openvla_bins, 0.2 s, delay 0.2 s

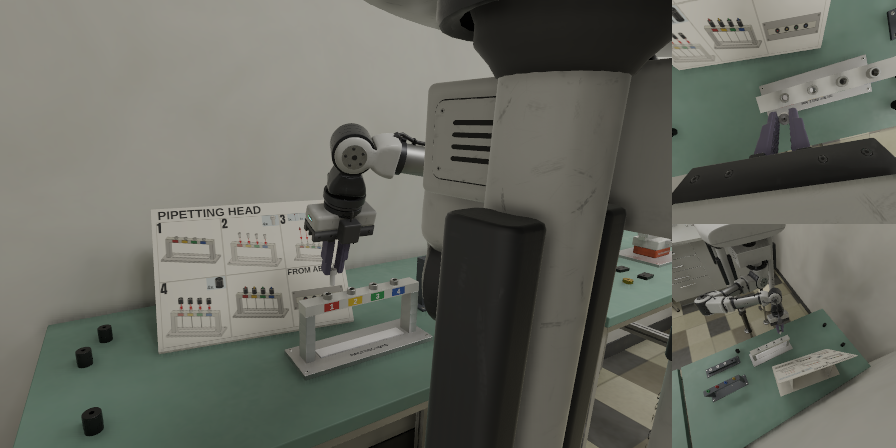R -6 76 735, -14 85 50, 90 -10 42, 15. Base. Camera 449, 1 -97 -24

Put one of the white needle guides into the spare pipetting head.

126 124 131 128 128 128 18 128 128 128
